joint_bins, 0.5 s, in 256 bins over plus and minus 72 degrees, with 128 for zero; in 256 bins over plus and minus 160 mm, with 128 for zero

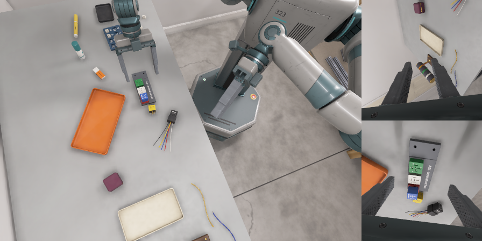R joints 52 108 -62 131 101 -49 -17, 401 -471 932, 36 29 -88, -62 78 0, 110. L joints 100 -1 -85 125 -138 106 1, 534 -159 1113, 84 -25 -49, -40 32 -86, 40. Torso joints 650. Camera 799 -249 1701, -33 -1 -95, -32 94 10

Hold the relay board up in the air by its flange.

123 118 124 125 114 133 136 167 128 128 128 128 128 128 128 80 128
